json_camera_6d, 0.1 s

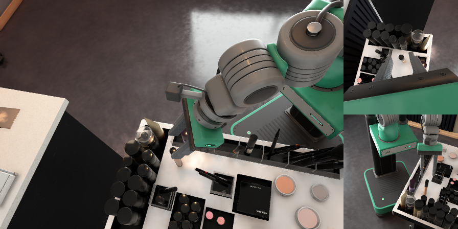R 10 66 543, -38 47 79, -12 -88 46, 45. Camera 685, -16 -44 -88
{"arm": {"position": [0.010, 0.066, 0.543], "rotation": [-0.915, -0.082, -0.394, -0.122, -0.877, 0.464], "gripper": 0.045}}

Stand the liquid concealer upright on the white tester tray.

{"arm": {"position": [0.018, 0.052, 0.518], "rotation": [-0.917, -0.080, -0.391, -0.120, -0.879, 0.462], "gripper": 0.045}}
